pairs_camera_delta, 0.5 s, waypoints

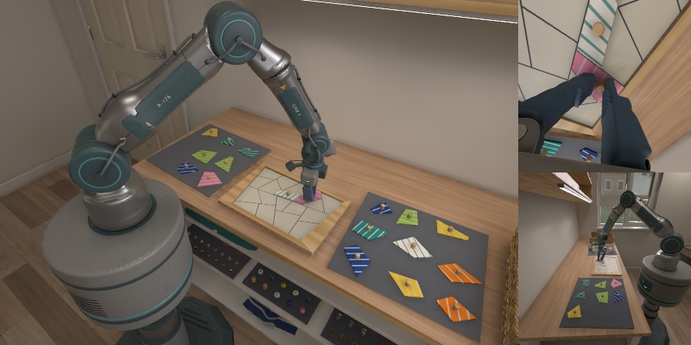R 178 69 1060, 7 68 73, 37 -70 61, 17. Base. Camera 1580, -1 -78 -62

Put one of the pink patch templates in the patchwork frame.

position x=+0 y=-14 z=-7
